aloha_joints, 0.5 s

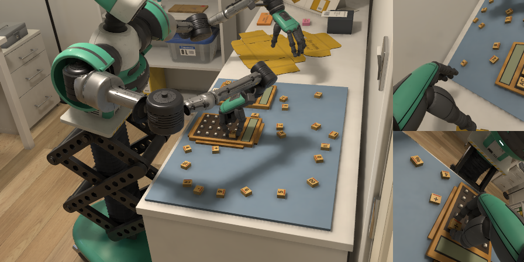R joints 98 21 -88 78 115 -106 -117, 466 -50 47, 4 -1 -100, -100 1 -4, 7, tips 15 33 124, 15 64 125, 7 45 63, -10 43 56, -22 42 51. L joints 50 60 -8 94 80 -88 -22, 555 385 142, -2 0 -100, -83 56 1, 96, tips 15 12 123, 21 -106 124, 4 -106 125, -12 -107 122, -28 -104 102. Torso joints 156. Base. Camera 803 -1206 844, -31 78 -55, 95 31 -9
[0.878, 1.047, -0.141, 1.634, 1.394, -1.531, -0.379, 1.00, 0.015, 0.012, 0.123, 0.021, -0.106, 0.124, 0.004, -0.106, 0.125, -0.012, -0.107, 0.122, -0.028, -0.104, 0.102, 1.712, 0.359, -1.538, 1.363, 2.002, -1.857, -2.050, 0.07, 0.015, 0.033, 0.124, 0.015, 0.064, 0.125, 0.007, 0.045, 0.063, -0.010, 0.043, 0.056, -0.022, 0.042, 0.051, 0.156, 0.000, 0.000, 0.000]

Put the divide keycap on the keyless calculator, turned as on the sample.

[0.878, 1.047, -0.141, 1.634, 1.394, -1.532, -0.379, 1.00, 0.015, 0.012, 0.123, 0.021, -0.106, 0.124, 0.004, -0.106, 0.125, -0.012, -0.107, 0.122, -0.028, -0.104, 0.102, 1.712, 0.360, -1.540, 1.366, 2.003, -1.853, -2.049, 0.15, 0.015, 0.027, 0.124, 0.015, 0.069, 0.125, 0.007, 0.044, 0.063, -0.010, 0.043, 0.056, -0.021, 0.041, 0.051, 0.156, 0.000, 0.000, 0.000]
